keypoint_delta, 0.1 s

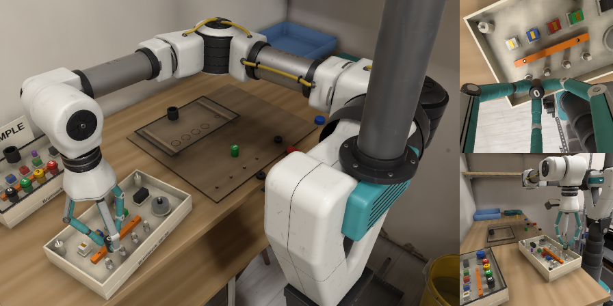R -231 616 476, 1 100 0, 99 -1 11, 17, tips 0 -14 199, 13 8 199, -14 9 199. Base. Camera 711, 0 64 77, 100 0 0

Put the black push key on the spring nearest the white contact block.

R490512489513500501483500499t500506498i491495496m509496497 B500500500
